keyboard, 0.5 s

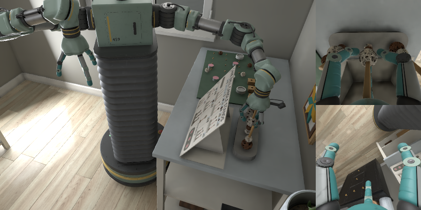R -294 486 770, 0 100 0, 100 0 9, 142, tips 0 -82 147, 71 41 147, -71 41 147. L 421 746 772, 0 100 0, 15 0 -99, 48, tips 0 32 146, 29 -16 146, -27 -16 146. Base. Camera 857, 0 65 76, 100 0 0

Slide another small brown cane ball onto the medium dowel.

L> r66 w1 z9 thumb 0 3 0 index 1 -1 0 middle -3 -2 0
